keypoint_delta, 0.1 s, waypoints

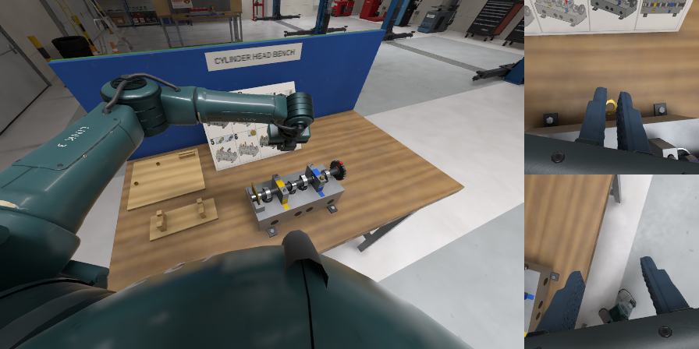R 472 178 190, 20 95 25, 76 1 -65, 58. L 67 370 452, -5 86 51, 100 0 9, 12. Base. Head 10 49. Camera 567, 0 75 66, 100 0 0

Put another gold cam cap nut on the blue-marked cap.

R500500500500500499500500500 L531499487490501499514501502 B500500500
